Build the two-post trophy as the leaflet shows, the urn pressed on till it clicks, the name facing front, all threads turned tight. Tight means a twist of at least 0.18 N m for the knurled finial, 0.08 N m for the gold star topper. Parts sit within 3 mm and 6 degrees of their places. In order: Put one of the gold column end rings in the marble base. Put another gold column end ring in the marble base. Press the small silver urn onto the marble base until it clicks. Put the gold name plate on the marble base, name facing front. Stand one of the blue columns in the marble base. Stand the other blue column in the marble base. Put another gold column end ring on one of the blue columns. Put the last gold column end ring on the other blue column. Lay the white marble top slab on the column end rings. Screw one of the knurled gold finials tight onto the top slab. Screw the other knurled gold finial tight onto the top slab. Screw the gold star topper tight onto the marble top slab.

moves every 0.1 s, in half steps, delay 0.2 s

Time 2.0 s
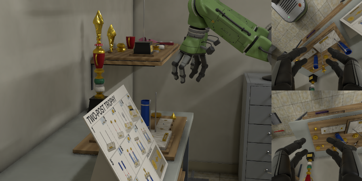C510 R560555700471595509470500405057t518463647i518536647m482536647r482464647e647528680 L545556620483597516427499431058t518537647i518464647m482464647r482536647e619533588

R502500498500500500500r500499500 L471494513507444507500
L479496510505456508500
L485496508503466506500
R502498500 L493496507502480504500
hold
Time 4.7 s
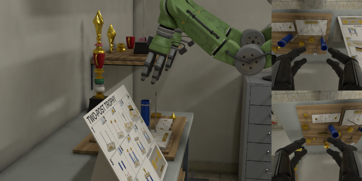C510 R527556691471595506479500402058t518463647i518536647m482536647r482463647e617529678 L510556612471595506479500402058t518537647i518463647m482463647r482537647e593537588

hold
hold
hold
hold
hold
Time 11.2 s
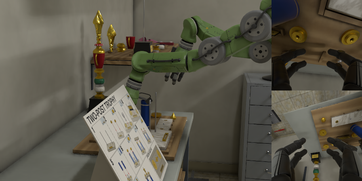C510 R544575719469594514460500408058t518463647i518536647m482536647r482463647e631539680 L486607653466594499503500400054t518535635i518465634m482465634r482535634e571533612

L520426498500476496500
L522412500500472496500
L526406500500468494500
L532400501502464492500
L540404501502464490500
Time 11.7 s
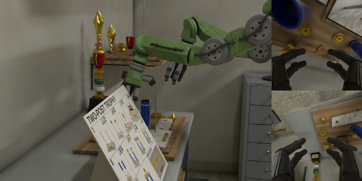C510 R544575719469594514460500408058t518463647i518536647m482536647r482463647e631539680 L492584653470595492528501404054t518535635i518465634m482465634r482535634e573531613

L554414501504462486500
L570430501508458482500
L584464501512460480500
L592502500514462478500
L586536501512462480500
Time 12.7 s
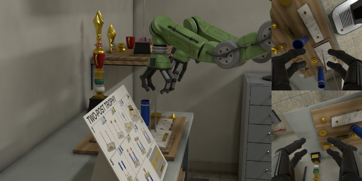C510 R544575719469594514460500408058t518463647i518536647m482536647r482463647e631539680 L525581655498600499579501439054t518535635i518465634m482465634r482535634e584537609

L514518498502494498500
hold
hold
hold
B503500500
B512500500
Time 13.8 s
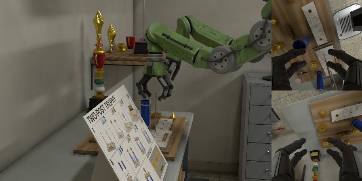C510 R531574722469594514460500408058t518463647i518536647m482536647r482463647e617539683 L514585658499600500582501442054t518535635i518465634m482465634r482535634e572540611

B542499499
B533499499
B522499500
B510500500
hold
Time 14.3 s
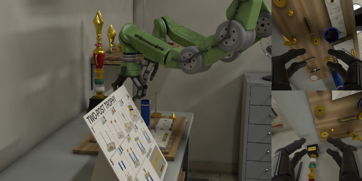C510 R510575727469594514460500409058t518463647i518536647m482536647r482463647e598539688 L493585663500600500582500442054t518535635i518465634m482465634r482535634e553540615

hold
hold
hold
hold
hold
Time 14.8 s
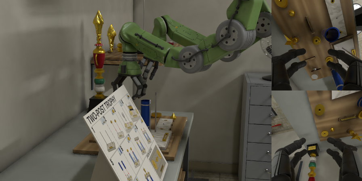C510 R511574726469594514460500409058t518463647i518536647m482536647r482463647e598539688 L494585662499600500582501442054t518535635i518465634m482465634r482535634e553540615

hold
hold
L502510482
R502498498 L495528466
L491544456
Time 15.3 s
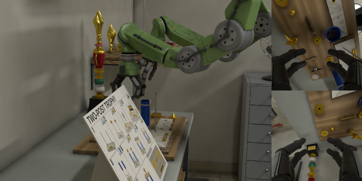C510 R511574727469594514460500409058t518463647i518536647m482536647r482463647e598539688 L493586662500600500582500442054t518535635i518465634m482465634r482535634e553540615

L491556456
L497568470500498500500
L502572492
L508560520
L513542538
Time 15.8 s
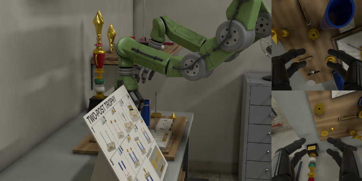C510 R511575727469594514460500409058t518463647i518536647m482536647r482463647e597539688 L492604654500600500582500443054t518535635i518465634m482465634r482535634e555546610

L511528540
L511518534
L506508518
hold
hold
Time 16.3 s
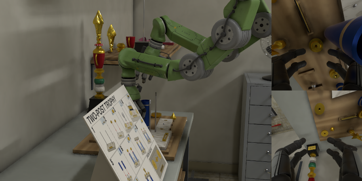C510 R511575727469594514460500409058t518463647i518536647m482536647r482463647e597539688 L494610662500600500582500443054t518535635i518465634m482465634r482535634e554546614

hold
hold
hold
L500514500
L500528500
L502534500
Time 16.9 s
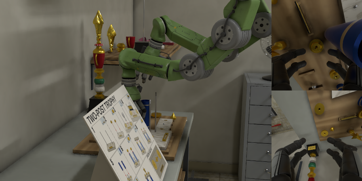C510 R511575727469594514460500409058t518463647i518536647m482536647r482463647e597539688 L494610662500600500582500443054t518535635i518465634m482465634r482535634e554546614

L502532498
L502528498
L502520498
L502510498
L502504498
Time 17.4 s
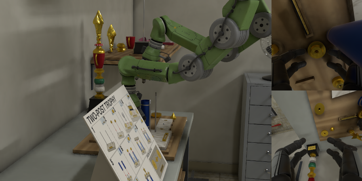C510 R511575727469594514460500409058t518463647i518536647m482536647r482463647e597539688 L494619662500600500582500443054t518535635i518465634m482465634r482535634e554546614

Lm500500501r500500501
Li500500501
Lt500498498i500504497m500504497r500497497
Lt500491496i500509496m500509496r500491496
Lt500498500i500503500m500502500r500497500
Lt500497500i500504500m500504500r500496500
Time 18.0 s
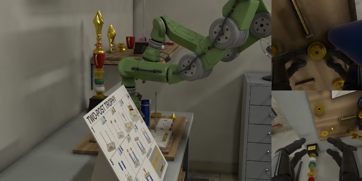C510 R511575727469594514460500409058t518463647i518536647m482536647r482463647e597539688 L494619663500600500582500443052t518534633i518466633m482467633r482534633e553546614

Lt500499500i500504500m500503500r500496500
Li500505498
Lt500497498i500506496m500505496r500495496
Lt500494496i500507496m500505496r500495496
Lt500494497i500506497
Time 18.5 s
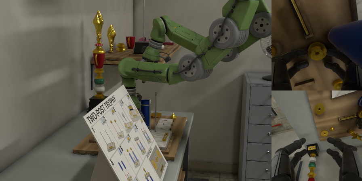C510 R511575727469594514460500409058t518463647i518536647m482536647r482463647e597539688 L494619663500600500582500443044t518531632i518471632m482473632r482527632e554547614

Lr500498499
Lm500501500
L500496498
L500480498
L500462498
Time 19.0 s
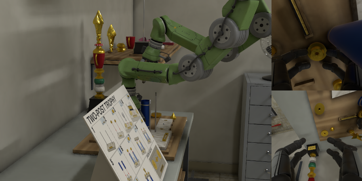C510 R511575727469594514460500409058t518463647i518536647m482536647r482463647e597539688 L494619663500600500582500443042t518529631i518471630m482477628r482522628e554547614

L500452494500504500500
L498450488500512500500
L494440480500526500500
L489430472498536498500
L485418466498546498500
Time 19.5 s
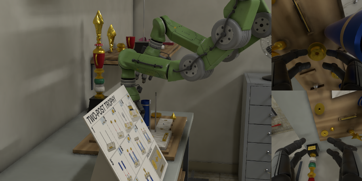C510 R511575727469594514460500409058t518463647i518536647m482536647r482463647e597539688 L492605660499600501574501432042t518529631i518471630m482477628r482522628e554546613

L483410462500552498500
L483408460500552498500
L483410460498550500500
L485422466498544500500
L487434472498538498500
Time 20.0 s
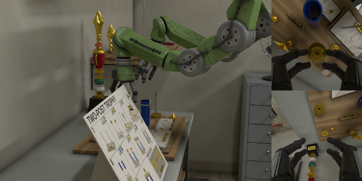C510 R511575727469594514460500409058t518463647i518536647m482536647r482463647e597539688 L488584651499600501540501409042t518529631i518471630m482477628r482522628e552540610

L490448476498530498500
L494460482498522500500
L500478490
hold
L502500498500500498500
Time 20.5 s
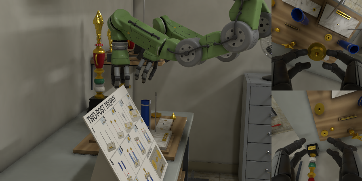C510 R511575727469594514460500409058t518463647i518536647m482536647r482463647e597539688 L486571646500600500517500402042t518529631i518471630m482477628r482522628e550533609

L500500500
hold
B499500500
B491500500
B476501500
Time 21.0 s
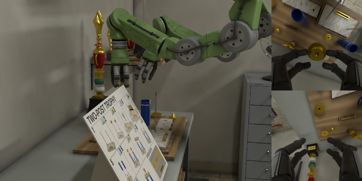C510 R511575727469594514460500409058t518463647i518536647m482536647r482463647e598539688 L486572646501600500517500401042t518529631i518471630m482477628r482522628e549532609

B460501501
B451501501
B448501501
B454501501
B466501501
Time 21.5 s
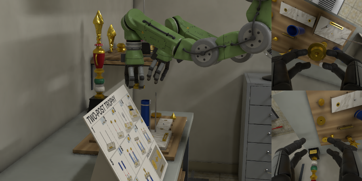C510 R531574722468594514460500408058t518463647i518536647m482536647r482463647e618539683 L506571641500600500517500402042t518529631i518471630m482477628r482522628e570532604

B484500501
hold
hold
hold
hold
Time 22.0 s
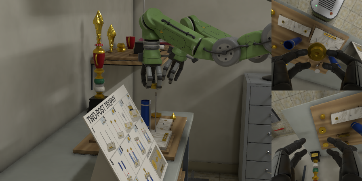C510 R538575720469594514460500408058t518463647i518536647m482536647r482463647e625539681 L513572639501600500518500402042t518529631i518471630m482477628r482522628e577532602

hold
hold
hold
hold
hold
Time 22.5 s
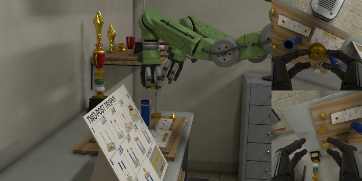C510 R540574719469594514460500408058t518463647i518536647m482536647r482463647e626539681 L515571639500600500518500402042t518529631i518471630m482477628r482522628e578532602

L500502502500502500500
L504500502
hold
hold
hold
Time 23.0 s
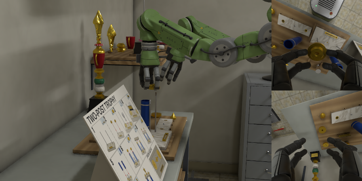C510 R539575720469594514460500408058t518463647i518536647m482536647r482463647e626539681 L514572639500600500517500401042t518529631i518471630m482477628r482522628e577532602

hold
hold
hold
hold
hold
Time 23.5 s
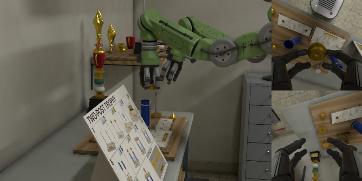C510 R538575720469594514460500408058t518463647i518536647m482536647r482463647e626539681 L514572639500600500517500401042t518529631i518471630m482477628r482522628e577532603

hold
hold
L502498500
L504498500
hold
hold
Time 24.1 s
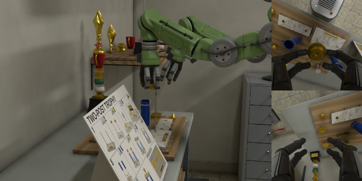C510 R539575720469594514460500408058t518463647i518536647m482536647r482463647e626539681 L514572639500600500517500401042t518529631i518471630m482477628r482522628e578532603

hold
L502510498502502500500
L504520496504502500500
L504522496
L502522498
L502522500500500502500
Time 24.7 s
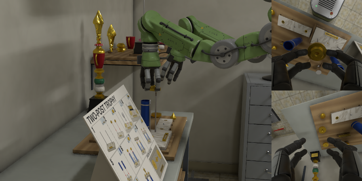C510 R539575720469594514460500408058t518463647i518536647m482536647r482463647e626539681 L514575639501600502516501401042t518529631i518471630m482477628r482522628e578535602

L502522498500500504500
L502520498498500510500
L502516500496500516500
L504512500496500522500
L504512500496500524500
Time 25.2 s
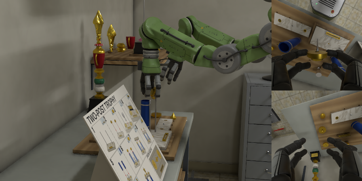C510 R539575720469594514460500408058t518463647i518536647m482536647r482463647e626539681 L514580639496600501516501401042t518529630i518471630m482477628r482522628e581540601

L504514498496500526500
L504514498496500528500
L504514498496500528500
L504514500494500526500
L504514500494500526500
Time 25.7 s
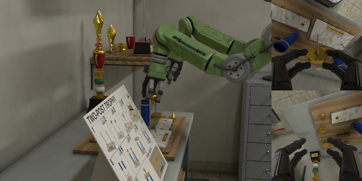C510 R539574720469594514460500408058t518463647i518536647m482536647r482463647e626539681 L514584639473596498516502401042t518529631i518471630m482477628r482522628e592547598

L504514500496500528500
L504514500496500528500
L504516498496500526500
L504518498496500526500
L504522498496500526500
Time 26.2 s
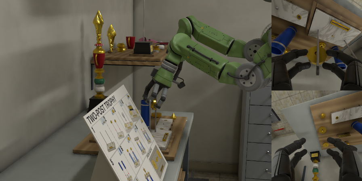C510 R539575720469594514460500408058t518463647i518536647m482536647r482463647e625539681 L514588639451587493515501401042t518529631i518471630m482477628r482522628e601553594

L504542498498500518500
L504564500
L502568500
L500562500500500500500
L502550498
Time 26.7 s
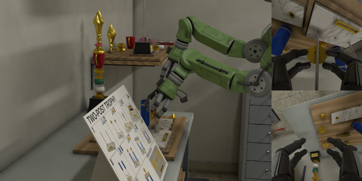C510 R539575720469594514460500408058t518463647i518536647m482536647r482463647e625539681 L514599639439579492515502401042t518529631i518471630m482477628r482522628e607556590

L504536498
L504526498
L502522498
L500514498t500493499i500508499m500503500r500497500
Lt500496500i500504501m500501501r500499501
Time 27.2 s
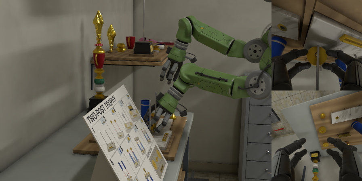C510 R539575720469594514460500408058t518463647i518536647m482536647r482463647e625539681 L514610639439579491515501401038t518527630i518473630m482477628r482522628e607557590

Li500503500
Lt500498501i500502500m500501501r500500501
hold
Lt500502501i500498501m500498501r500502501
Lt500507503i500491504m500491504r500509504
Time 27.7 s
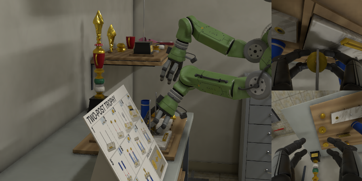C510 R539575720469594514460500408058t518463647i518536647m482536647r482463647e625539681 L514611639439579492515501401028t518523630i518478630m482479629r482521629e607557590

Lt500512505i500487505m500487505r500513505
Lt500512505i500487505m500488504
Lt500511504i500487504
Lt500510503i500489502
Lt500509503i500490502
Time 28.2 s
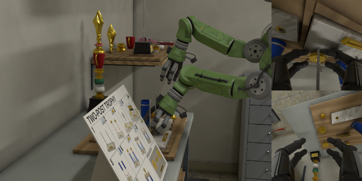C510 R539574720469594514460500408058t518463647i518536647m482536647r482463647e625539681 L513610640439578492515502401046t518531633i518469633m482466634r482533634e606557590

Lt500508503r500501500
L504508496t500507502i500494502
Li500500501
Li500504499
Li500505499
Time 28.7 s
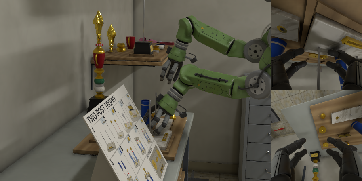C510 R539575720469594514460500408058t518463647i518536647m482536647r482463647e625539681 L513610640439579492515501401059t518535633i518460635m482465634r482534634e606557591

L506506494i500504499
L516492494
L526476496t501505503
L528458502500502500500
L524450506500504496500t500496500
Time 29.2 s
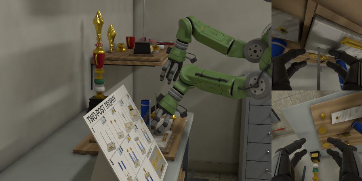C510 R538575720469594514460500408058t518463647i518536647m482536647r482463647e625539681 L516608639439579492515501401059t518540635i518465634m482465634r482535634e608557589

L506448506502510490500t500495499
L486446504502516486500
L470448504502518482500
L464452505500520480500
L460462501500522478500
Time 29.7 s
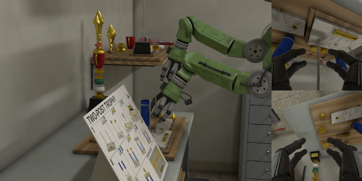C510 R539574720469594514460500408058t518463647i518536647m482536647r482463647e625539681 L517596641445583498506501400055t519536635i518465634m482465634r482535634e605555591

L460472499500524478500
L462488493498524478500
L462504489496524478500
L464516485496524478500
L466524483496524478500
